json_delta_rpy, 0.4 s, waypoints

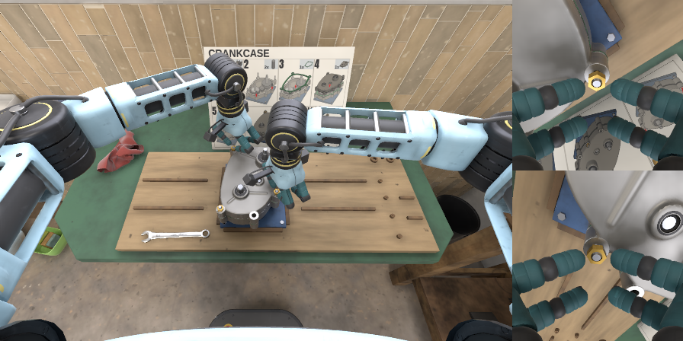R 413 -67 108, 3 -7 -100, 90 44 -1, 18, tips 19 -17 109, 19 17 109, -19 17 109, -19 -16 109. L 555 49 112, 6 -5 -100, 62 79 0, 18, tips 19 17 109, 19 -17 109, -19 -16 109, -19 16 109. Base. Head 0 55. Camera 127 0 606, 57 0 -82, 0 -100 0

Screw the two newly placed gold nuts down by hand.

{"right": {"position": {"x": 6.3, "y": 4.7, "z": -5.7}, "rotation": {"roll": -0.3, "pitch": -0.3, "yaw": 21.6}, "thumb": {"thumb_x": 0.0, "thumb_y": -0.7, "thumb_z": 0.1}, "index": {"index_x": 0.0, "index_y": 0.5, "index_z": -0.1}, "middle": {"middle_x": 0.0, "middle_y": 0.2, "middle_z": 0.1}, "ring": {"ring_x": 0.0, "ring_y": 0.6, "ring_z": -0.6}}, "left": {"position": {"x": 4.3, "y": 14.7, "z": -6.6}, "rotation": {"roll": 0.1, "pitch": 0.1, "yaw": 44.4}, "thumb": {"thumb_x": 0.0, "thumb_y": 0.5, "thumb_z": 0.1}, "index": {"index_x": 0.0, "index_y": -0.5, "index_z": 0.3}, "middle": {"middle_x": 0.0, "middle_y": -0.1, "middle_z": -0.3}, "ring": {"ring_x": 0.0, "ring_y": 0.1, "ring_z": -0.3}}, "base": {"forward": 0.0, "left": -0.1, "turn_left": 0.0}, "head": {"pan": 0.1, "tilt": 0.0}}
